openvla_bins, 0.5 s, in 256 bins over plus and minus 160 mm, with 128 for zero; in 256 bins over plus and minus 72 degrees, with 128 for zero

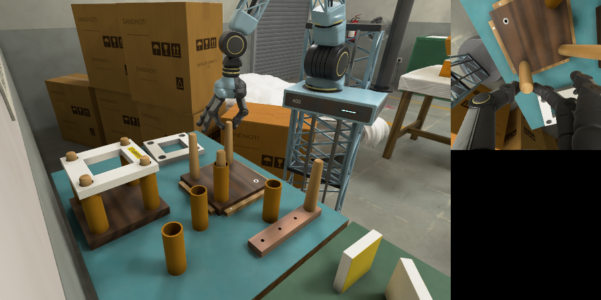R 11 -98 982, -4 90 44, -97 7 -23, 18, tips 0 -21 176, 30 95 176, 0 20 178, -30 103 173. Base. Camera 1453, 0 -88 -47

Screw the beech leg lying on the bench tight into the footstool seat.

129 131 122 129 102 114 48 128 121 128 128 131 126 128 134 128 128 129 127 128 128 128
